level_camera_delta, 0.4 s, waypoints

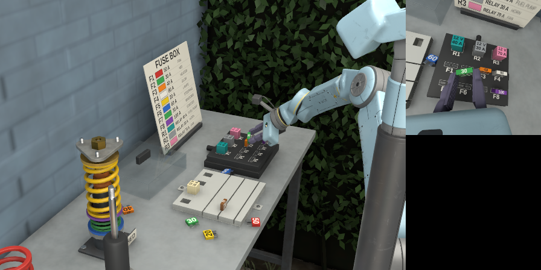R 163 713 1462, -72 61 31, 11 -35 93, 27. Base. Camera 819, 0 44 90, 100 -1 0

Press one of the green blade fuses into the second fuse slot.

R487517513466530521473 B500500500
